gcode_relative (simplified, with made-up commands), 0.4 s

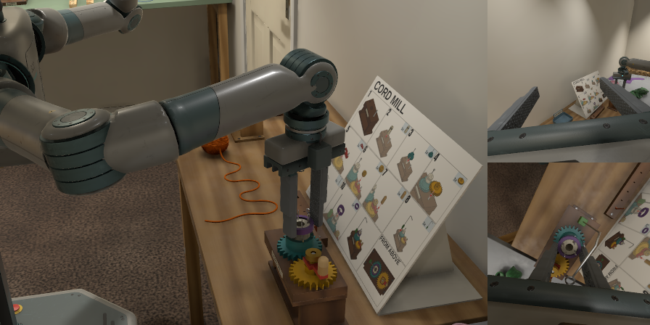R 585 -559 143, 0 1 -100, 92 40 0, 46. L 499 158 469, 68 -73 -7, -72 -68 12, 128. Base. Camera 320 -1430 727, 17 87 -46, 98 -20 -2

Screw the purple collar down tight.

T1 G91 G1 X-6.9 Y0.7 Z-0.2 A-0.2 B-0.1 C-47.5 S39.8
